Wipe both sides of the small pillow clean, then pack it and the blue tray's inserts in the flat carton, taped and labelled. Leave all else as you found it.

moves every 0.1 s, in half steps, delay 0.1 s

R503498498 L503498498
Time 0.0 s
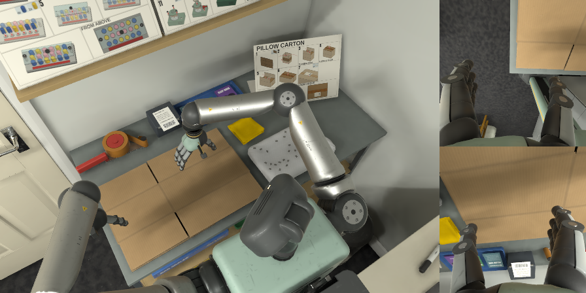C556 R483776428500600499413499451126t500425645i523574647m500574647r477574647e555683417 L415754342501600500587499549126t500576645i523426647m500426647r477426647e431663270

R503494498 L503494498
R502480499e497484499 L502480499e499482505
R503464501e497468499 L502464499e499464505
R504452500e497458499 L504452500e500456504
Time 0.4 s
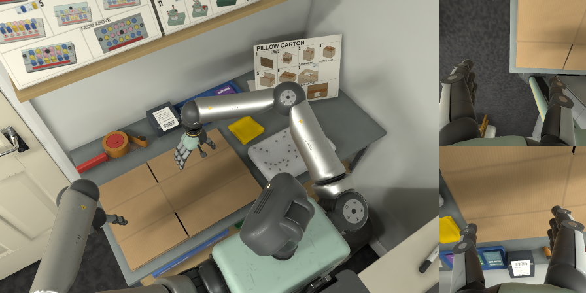C556 R483772429500600499413499451126t500425645i523574647m500574647r477574647e555679417 L415750342501600500587499549126t500576645i523426647m500426647r477426647e432659269

R504450500e498458497 L504448500e503456505
R503454498e496462498 L503454498e500458504
R502458499e496462500 L503458498e499460505
R502460499e496462500 L502458499e497460507
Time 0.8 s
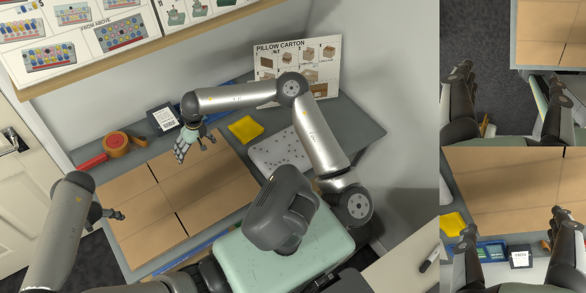C556 R483763428500600499413500451126t500425645i523574647m500574647r477574647e555672417 L415741342501600500587499549126t500576645i523426647m500426647r477426647e432652269

R502462499e496464500 L502462499e497460507
R503470498e497466502 L504470500e494464506
R504486500e497482502 L504484500e494480506
R504496500
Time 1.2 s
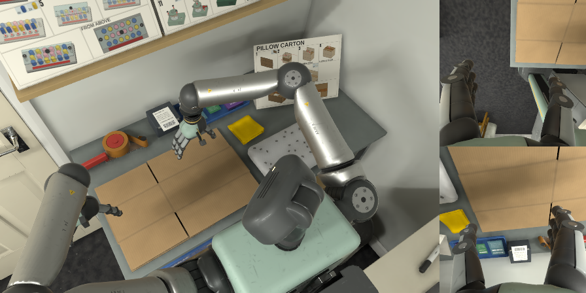C556 R483756428500600499413499451126t500425645i523574647m500574647r477574647e555663417 L415734342501600500587499549126t500576645i523426647m500426647r477426647e431643270

hold
hold
L503496498
R504498500t500501500i500499500m500499500r500499500 L506498499t500498500i500502500m500502500r500502500
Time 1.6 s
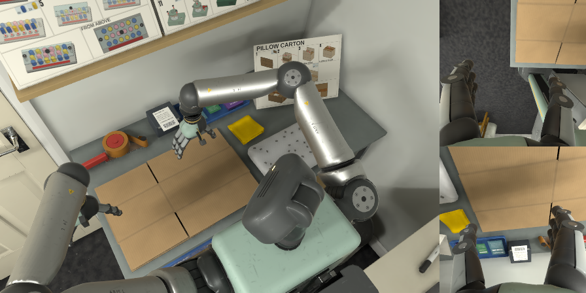C556 R483756429500600499413500451126t500425645i523574647m500574647r477574647e555663417 L415734342501600500587499549126t500576645i523426647m500426647r477426647e432643270

R515502510t500505500i500495500m500495500r500495500 L520506502502494492500t500495500i500505500m500505500r500505500
R530506526t500508500i500492500m500492500r500492500 L538518510504484479500t500492500i500508500m500508500r500508500
R552514553499498503500t500510500i500490500m500490500r500490500 L571538521508470458500t500496500i500505500m500505500r500505500
R573522575t500510500i500490500m500490500r500490500 L599554529512458442500t500497500i500504500m500504500r500504500
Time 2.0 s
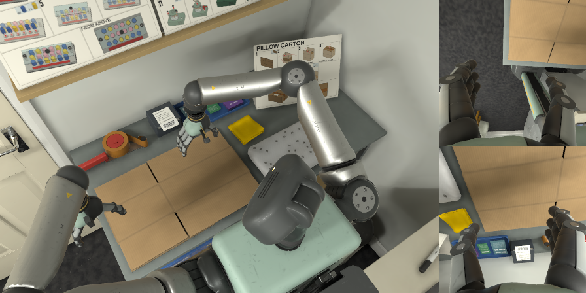C556 R487757433500600499413499451119t500431645i523567647m500567647r477567647e558664419 L421737343512599503582489556120t500570645i523433647m500433647r477433647e429646269

R581524582499498503500t500508500i500489500m500489500r500489500 L608558529512454439500t500498500i500504500m500504500r500504500
R578522577t500507499i500489499m500489499r500489499e554510524 L601556526512456442500t500497500e445642451
R572520569t500506499i500491499m500491499r500491499e545508517 L593550524510460447500t500497500e459650455
R561516559501498502500t500506500i500497500m500496500r500496500e536510513 L582540524508468458500
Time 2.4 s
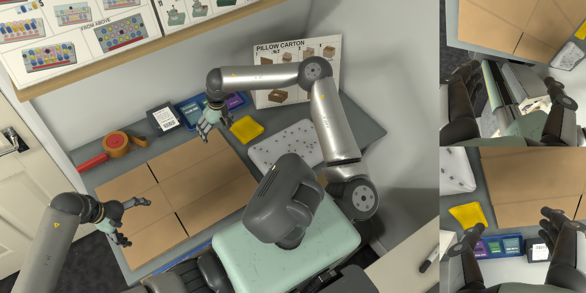C556 R503763450498600498413498450096t500440645i523554647m500554647r477554647e571666426 L444750351550584521546454576112t500567645i523437647m500437647r477437647e416672260

R555516553t500507499i500498500m500498500r500498500 L571532525506474466500t500501500i500499500e485614486
R552514553t500501501i500496501m500496501r500496501e525520515 L566530526501478471500t500499500i500499500e493562492
R550514552498500501500t500497500i500499500m500499500r500499500e526530517 L565526527499478475500t500496501i500502500m500502500r500502500e496542500
R552516553t500500499 L567524534496480481500t500500499i500499500m500499500r500499500e491594520
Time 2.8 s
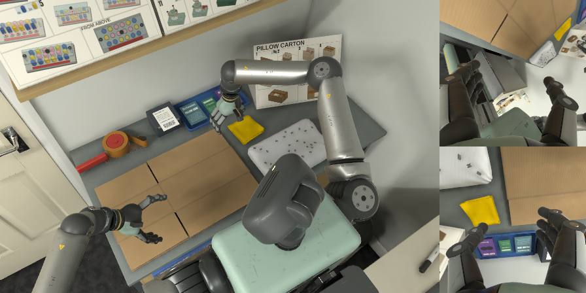C556 R515766462497600498414497449087t500445645i523550647m500550647r477550647e579669429 L459757357564569534518444581111t500566646i523437647m500437647r477437647e412695255

R554516556499498503500t500503500i500501500 L568520543494482485500t500500499i500499500e486632543
R553514557t500511500i500496500m500496500r500496500e523528512 L574520549492482486500t500500499i500499500m500499500r500499500e488628565
R553516554t500503500i500500499m500501500r500501500e519532512 L575520555487482489500e495624589
R550516549i500501500m500501500r500501500 L580516564484484493500e502620620
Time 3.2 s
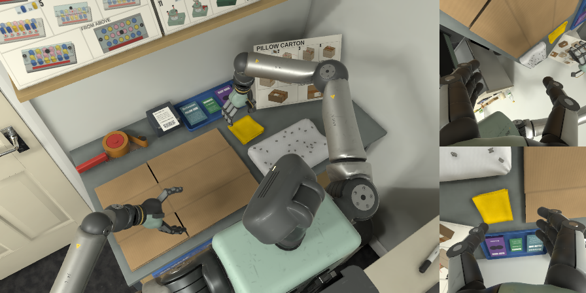C556 R526770475496600497415495448083t500448645i523549647m500549647r477549647e585674432 L474762367567563539499448585110t500565645i523436647m500437647r477437647e409718263

R549514547i500502500 L587516572480484493500e512608644
R540510539501498502500t500499500 L599516583477482493500e525588667
R527508526 L610518595474480492500e531554677
R514504512e496516505 L619520601473480493500e537520678
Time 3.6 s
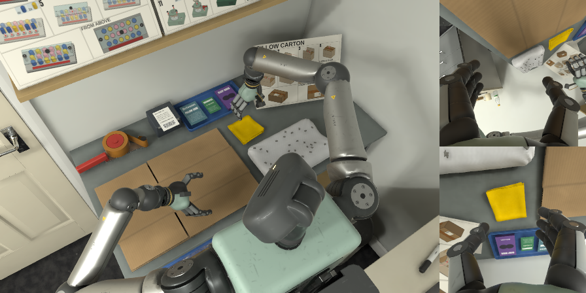C556 R536774485495600498415495448085t500448645i523551647m500550647r477550647e588678433 L497766387566566537484465592109t500564645i523437647m500437647r477437647e413743303

R507500503500500500500 L619522601473478493500e557512669
L618522600473478490500e577516652
L617522598473478490500
L604520589475480494500
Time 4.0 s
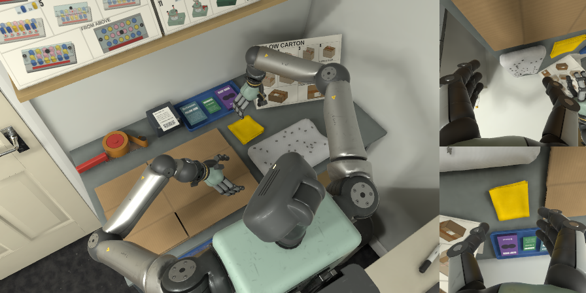C556 R536774486495600497415495448085t500448645i523551647m500550647r477550647e589679434 L523772410565569532468487594109t500564645i523437647m500437647r477437647e429746337

L591518578480482493500
L563512555485486495500
L537506531491490496500
L515502514
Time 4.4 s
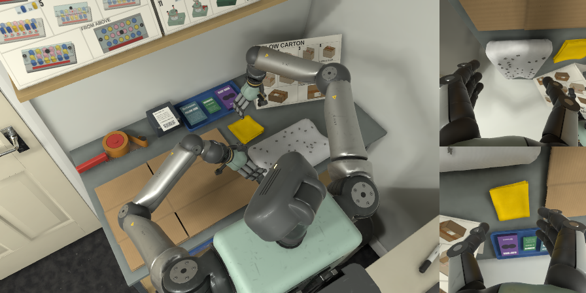C556 R537774486495600497415494448085t500448645i523551647m500550647r477550647e589679434 L538775423564572529459500591109t500564645i523437647m500437647r477437647e443745352

hold
hold
hold
hold
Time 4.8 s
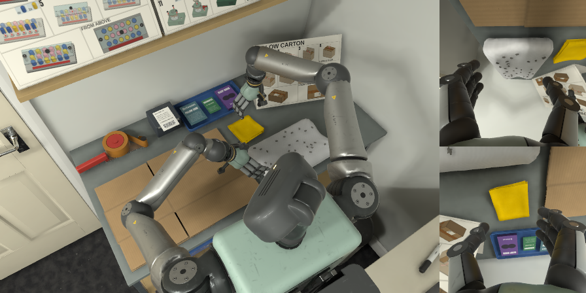C556 R536774486495600497415495448085t500448645i523551647m500550647r477550647e589679434 L539775424564571530458500591109t500564645i523437647m500437647r477437647e443745353

L501498497
R500496496 L500496496
R500496493
L500496496
R500496496
hold
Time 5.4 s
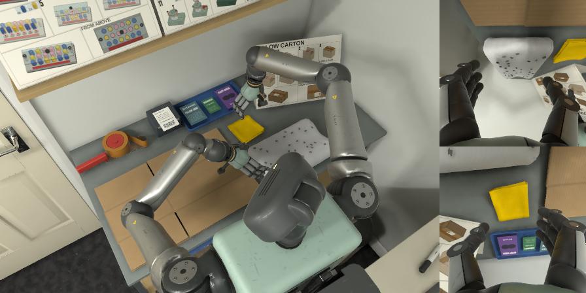C556 R536774485495600497415495448085t500448645i523551647m500550647r477550647e589679434 L539775424564571530458500591109t500564645i523437647m500437647r477437647e443745352

hold
R498506497 L499506498
R498516497 L499516498
R501532497 L500532500499500498500
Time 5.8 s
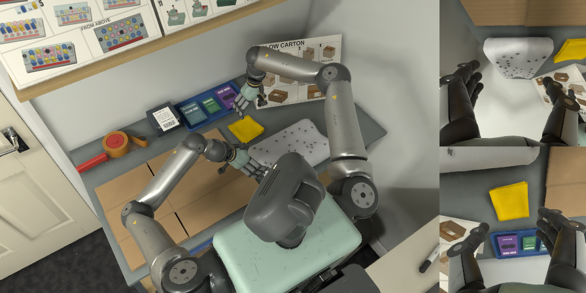C556 R536775485495600497415495448085t500448645i523551647m500550647r477550647e589680434 L539776424564571530458500591109t500564645i523437647m500437647r477437647e444746352

R499544498 L500546500
R499552498e490550511 L501554502
R498554497e487550510 L503558501502502499500
R500556496500502500500e485540506 L504556502
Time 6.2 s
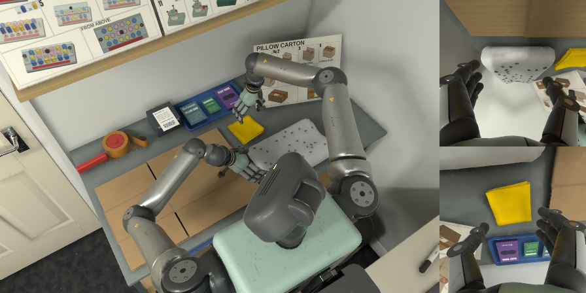C556 R536785485495600497415495448085t500448645i523551647m500550647r477550647e588688436 L539786425564571529458501591109t500564645i523437647m500437647r477437647e445751349

R498550497 L504552502
R498542497 L507544503
R499532498 L512536504
R501526497 L514528508
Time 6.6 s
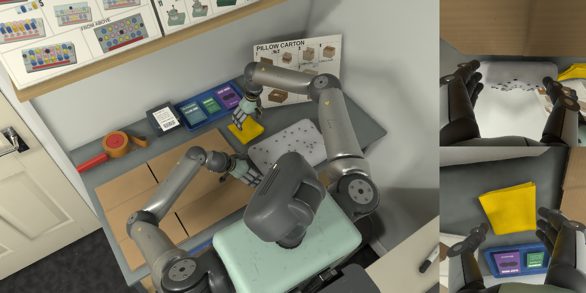C556 R536795485495600497414495448085t500448645i523551647m500550647r477550647e587693436 L540796426565570529459501591109t500564645i523437647m500437647r477437647e447754348

R499522498 L514520508
R498520497 L512512504
R500518496 L507506500
R500514496
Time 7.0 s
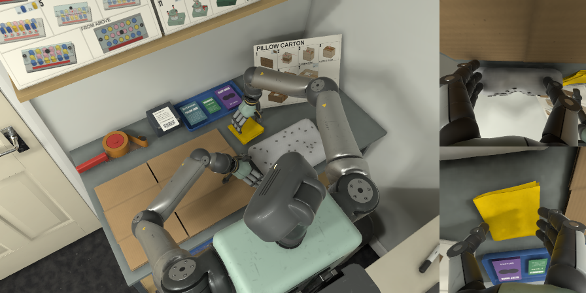C556 R536801486495600497414495448085t500448645i523551647m500550647r477550647e585697436 L543801428565570529459500591110t500564645i523436647m500437647r477437647e450756349

R500514496 L501500497i500501500
R499510498
R499504498
Lt500501501
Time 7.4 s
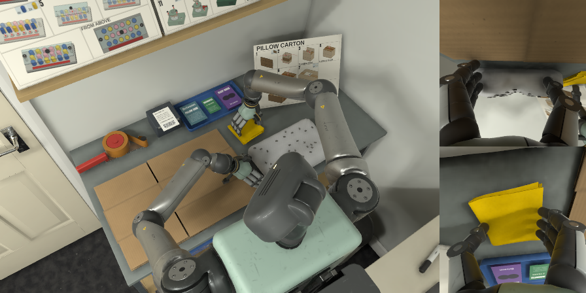C556 R536804485495600497414495448085t500448645i523551647m500550647r477550647e585699437 L544802428565570529459500591110t500564645i523437647m500437647r477437647e450756349

hold
hold
R501500497
R501504497 Li500501500
R500508496 Lt500499500
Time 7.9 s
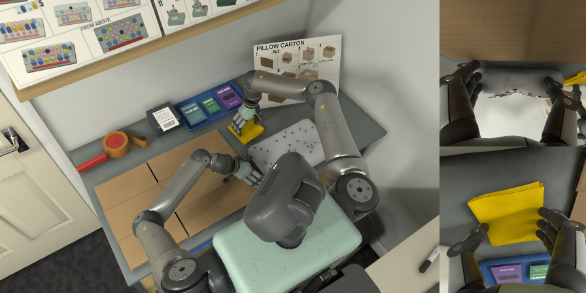C556 R536805485495600497414495448085t500448645i523551647m500550647r477550647e585699437 L544802428565570529459500591111t500565646i523437647m500437647r477437647e450756349

R500510496 Lt500499499i500501499
R498508497t500504500i500496500m500497500r500497500 Li500500499
R501508497t500506500i500495500m500495500r500495500
R501508497i500495500
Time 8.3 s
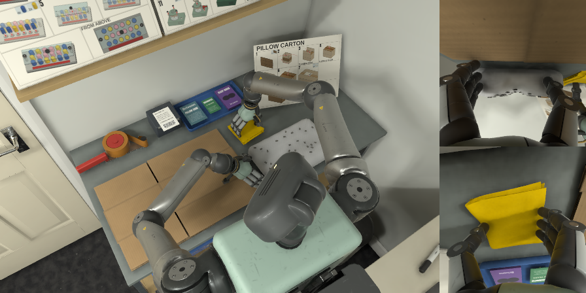C556 R536807485495600497414495448084t500448645i523550646m500550647r477550647e584701437 L544802428565570529459500591110t500565645i523437646m500437647r477437647e450756349

R500508496t500504500i500495500m500495500r500495500
R500508496i500495500m500495500r500495500 Li500500501
Rt500503500i500495500m500495500r500495500
R502510496t500504500i500495500m500495500r500494500
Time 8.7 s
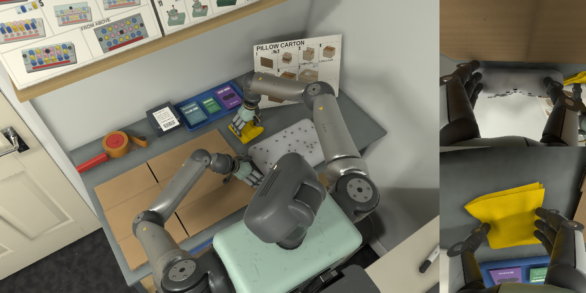C556 R535807485495600498414495448077t500451645i523545646m500545646r477546646e584701437 L544802428565570529459500591110t500564645i523437646m500437647r477437647e450756349

Ri500495500m500495500
R502508496t500505500i500495500m500494500r500494500
Ri500495500
Rt500505500i500495500m500495500r500495500
Rt500506501i500495501m500495501r500495501
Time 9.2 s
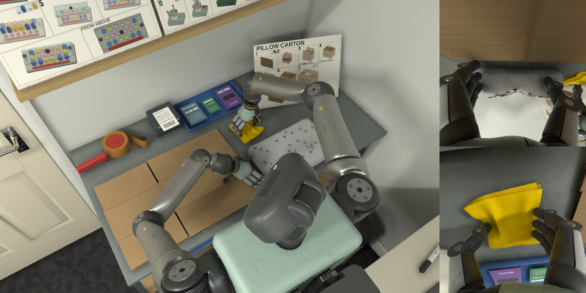C556 R535807485495600498415494448071t500453644i523542646m500542646r477542646e584701437 L544802428565570529459500591110t500564645i523437647m500437647r477437647e450756349

Ri500495501m500495501r500495501
R502510496t500506500i500495500m500495500r500495500
Rt500505500i500495500m500495500r500495500
R504510495t500505500i500495500m500495500r500495500
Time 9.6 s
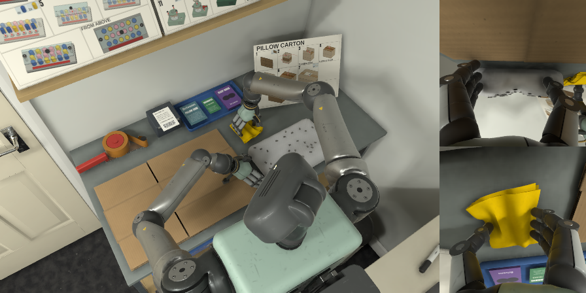C556 R535807486495600498415494448064t500457645i523539647m500539647r477539647e584701437 L544802428565570529459500591110t500564645i523437647m500437647r477437647e450756349

Rt500505500i500495500m500495500r500495500
Rt500505500i500495500m500495500r500495500
Rt500505500i500495500m500495500r500495500
Rt500505500i500495500m500495500r500495500 Li500499500
R504508495t500505500i500495500m500495500r500495500
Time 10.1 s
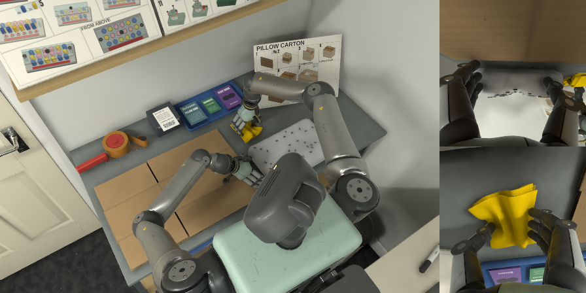C556 R535807485495600498415494448056t500461645i523534647m500534646r477534646e584701437 L544802428565570529459500591110t500564645i523437647m500437647r477437647e450756349

Rt500505500i500495500m500495500r500495500
R505510497t500505500i500495500m500495500r500495500
Rt500505500i500495500m500495500
Rt500505500i500495500r500495500
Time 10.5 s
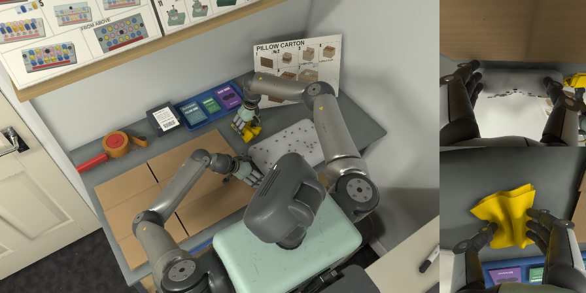C556 R535807485494600497415494448049t500465645i523531647m500531646r477531646e584701437 L544802428565570529459500591110t500564645i523437647m500437647r477437647e450756349

Rt500505500i500495500m500495500
Rt500505500i500495500r500495500
Rt500505500i500495500m500495500
Rt500505500i500495500r500495500
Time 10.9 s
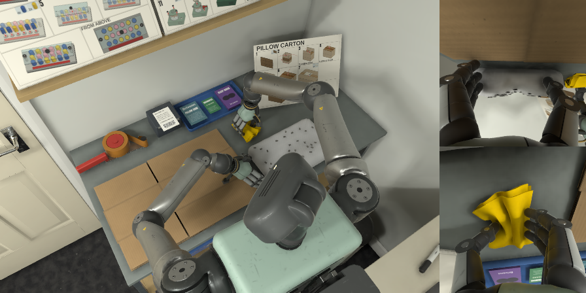C556 R535807485494600497415494448041t500469645i523528647m500528646r477528646e584701437 L544802428565570529459500591110t500564645i523437647m500437647r477437647e450756349

Rt500505500i500495500m500495500
Rt500505500i500495500r500496500 Li500500499
Rt500505500i500495500m500496500r500496500
Rt500505500i500495500m500496500r500496500
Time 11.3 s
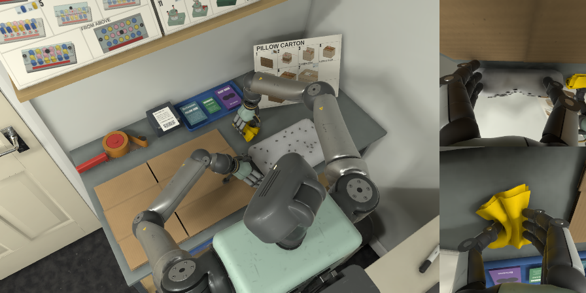C556 R535807485494600497415494448033t500473645i523524647m500525646r477524646e584701437 L544802428565570529459500591110t500564645i523437646m500437647r477437647e450756349

Rt500505500i500495500m500496500r500496500
Rt500505500i500495500m500496500r500496500 Li500500501
Rt500505500i500495500m500496500r500496500
Rt500505500i500495500m500496500r500496500
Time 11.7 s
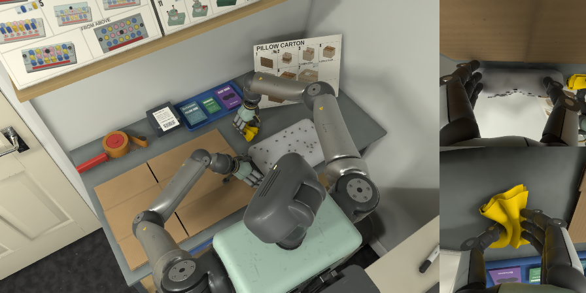C556 R535807485494600497415494448026t500478645i523521647m500522646r477521646e584701437 L544802428565570529459500591110t500564645i523437646m500437647r477437647e450756349

R505510497t500505500i500495500m500496501
Rt500505500i500495500m500496501r500496501
Rt500506500i500494500m500495501
R505510497t500506499m500494499r500495500
Rt500501499i500493499m500493499r500494499
Rt500501499i500493499m500498499r500494499
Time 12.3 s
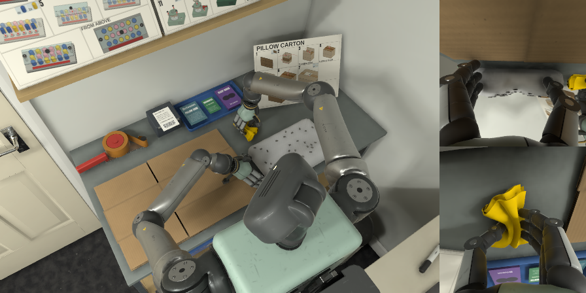C556 R535807485494600497415494448019t500481646i523517647m500518647r477518647e584701437 L544802428565570529459500591110t500564645i523437647m500437647r477437647e450756349

R506510499i500498499r500494499
Rr500495500
Rr500495500
Rt500506498i500497499m500498499r500498499
Rt500515494i500492497m500493498r500493497
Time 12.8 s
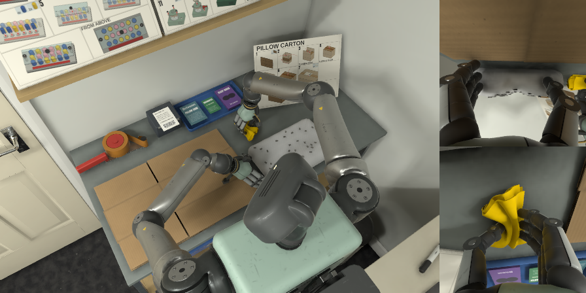C556 R535807485494600497415494448020t500480646i523516647m500518647r477515647e584701437 L544802428565570529459500591110t500564645i523437647m500437647r477437647e450756349

Rt500524489i500487495m500488496r500489495
Rt500526488i500485495m500487496r500487495 Li500500499
Ri500487496
R504508495t500522489
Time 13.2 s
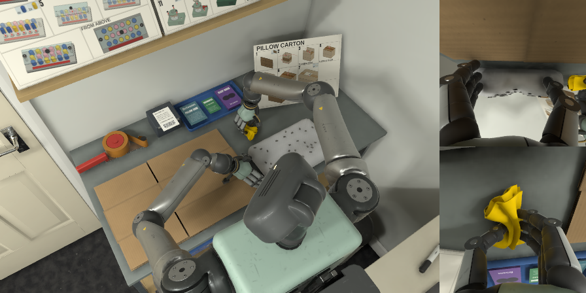C556 R535807486494600497415494448013t500485644i523513646m500516646r477512645e584701437 L544802428565570529459500591110t500564645i523437646m500437647r477437647e450756349

Rm500488496
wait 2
R513482495
R529458490 Li500500501
R553422487
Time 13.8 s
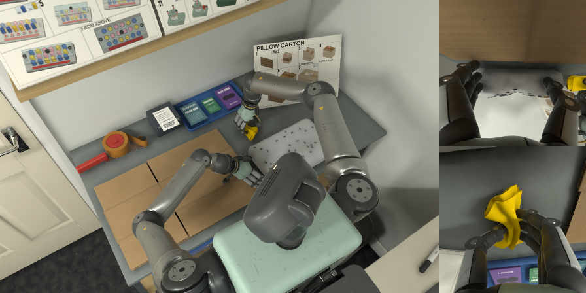C556 R536806485495600497415494448013t500485644i523512646m500516646r477512645e585700437 L544802428565570529459500591110t500564645i523437646m500437647r477437647e450756349

R574398484t500522489m500488496
R607412485501500502500
R632450487499498503500e618472476
R651478491498498504500e618484467 Li500501500
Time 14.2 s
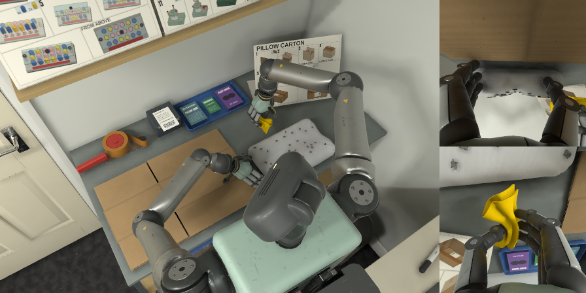C556 R552788483494600498415494448013t500485644i523512646m500515646r477511645e606689435 L544802428565570529459500591110t500564645i523437647m500437647r477437647e450756349

R659490494499500505500
R661496493499500505500e617524454
R651500491500500504500
R613516493499500503500
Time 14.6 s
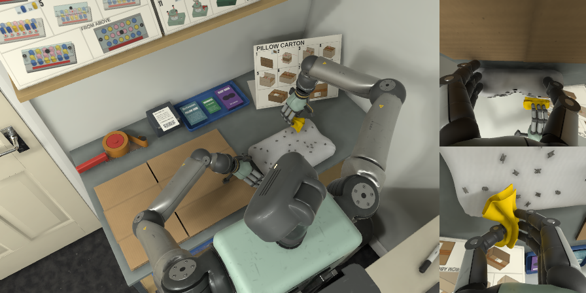C556 R586785482490599498415490448013t500485644i523512646m500516646r477512645e634689426 L544802428565570529459500591110t500564645i523437647m500437647r477437647e450756349

R570528496 Lt500501501
R528530497500500500500
R508526498
R498514497
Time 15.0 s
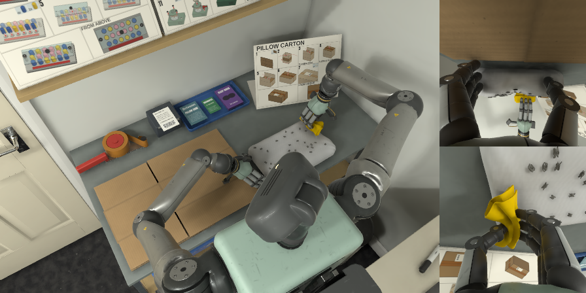C556 R604790481488599497415488448012t500485644i523512646m500516646r477512645e643694420 L544802428565570529459501591111t500565645i523437647m500437647r477437647e450756348

Ri500489495 Lt500499500i500499500
hold
hold
hold
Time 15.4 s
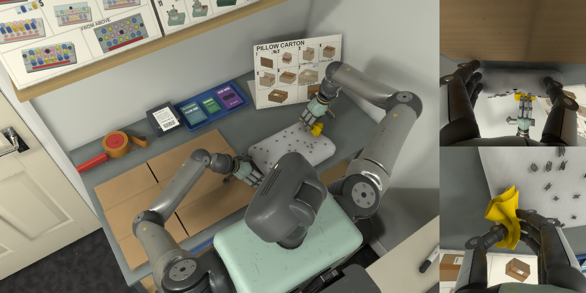C556 R604792481488599498415489448012t500485644i523512646m500515646r477511645e643694420 L544802428565570529458500591110t500565645i523437647m500437647r477437647e450756348

hold
hold
R500502496
R497502495 Lt500500499
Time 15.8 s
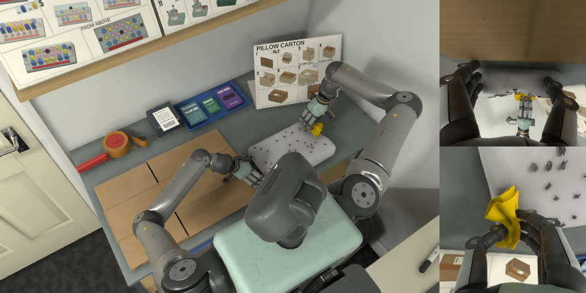C556 R604792481488599498415489448012t500485644i523512646m500515646r477511645e643694420 L544802428565570529459500591110t500565645i523437647m500437647r477437647e450756349

R489500490
R476500484
R461500474
R448500468
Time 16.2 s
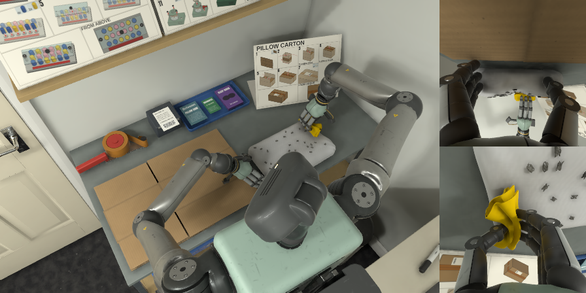C556 R602792480488599498415489448013t500485644i523512646m500516646r477511645e644694420 L544802428565570529459500591110t500565645i523437647m500437647r477437647e450756349

R439502460
R432502457
R429500456500498500500
R430500458
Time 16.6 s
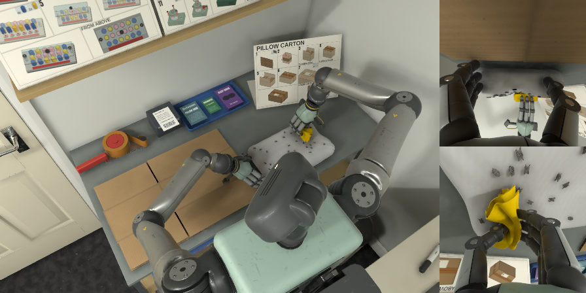C556 R588792472489599498415489448013t500485644i523512646m500516646r477511645e642695422 L544802428565570529458500591110t500564644i523437647m500437647r477437647e450756348

R429500456
R431502455 Lt500500501
R429502456 Li500500499
R429500456
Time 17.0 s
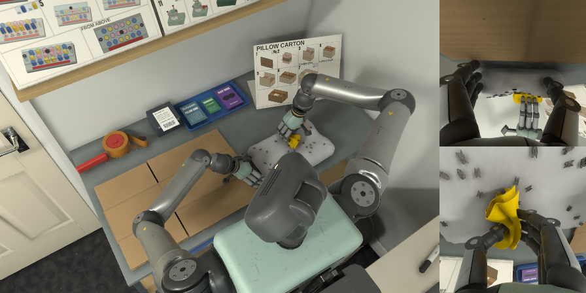C556 R576792464489599498416490447013t500485644i523512646m500516646r477511645e639694424 L544802428565570529458500591110t500565644i523437647m500437647r477437647e450756348

R431500455
R431502455
R431502455 Li500500501
R429502456
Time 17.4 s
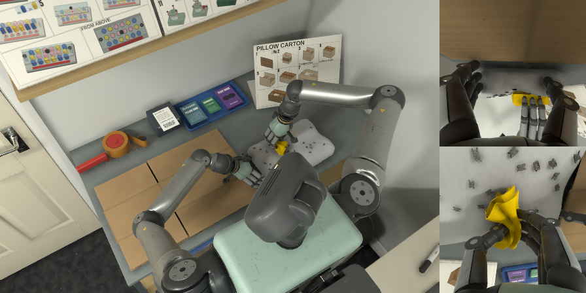C556 R562792455489599498416490447013t500485644i523512646m500516646r477512645e632694428 L544802428565570529458500591110t500565645i523437646m500437647r477437647e450756348

R429500456
R432502457 L501498497500502500500
R440506459
R449506465
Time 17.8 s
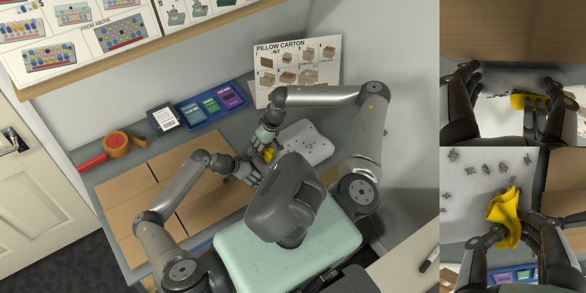C556 R548793447489599498416490447013t500485644i523512646m500516646r477512645e622695432 L544802428565570529458501591110t500565645i523437647m500437647r477437647e450756349

R461504474
R475502482i500489496
R487500489 Lt500500499
hold
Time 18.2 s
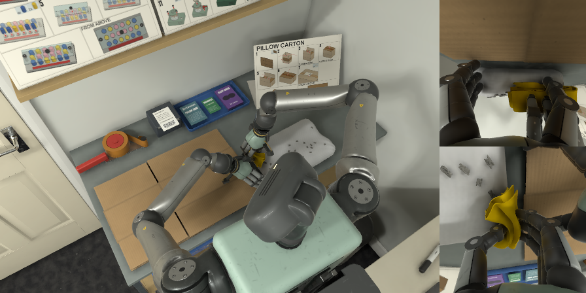C556 R539794442489599498416489447012t500485644i523511646m500515646r477512645e615695434 L544802428565570529459501591110t500565645i523437647m500437647r477437647e450756349

Rr500489496
hold
R501494497
R508478502m500488496
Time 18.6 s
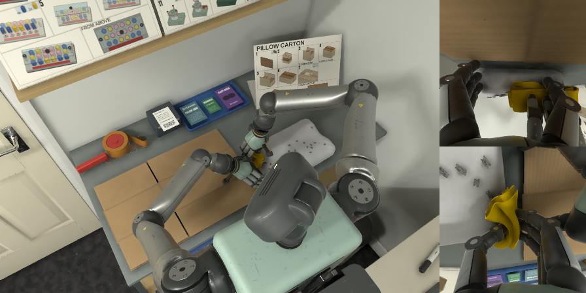C556 R539794442489599498416489447012t500485644i523512646m500515646r477511645e615695434 L544802428565570529458501591110t500565644i523437647m500437647r477437647e450756348

R524462509
R566462521
R608472533503502501500 Lt500500501
R636484540 Li500500499
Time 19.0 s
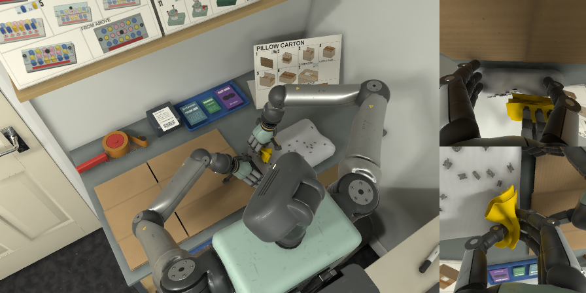C556 R553786447488599498416489448012t500485644i523511646m500515646r477511645e629694429 L544802428565570529459501591110t500565644i523437647m500437647r477437647e450756349

R649492544503500501500e612512438
R652494544504500502500e601514431
R649494544
R649496544503500501500
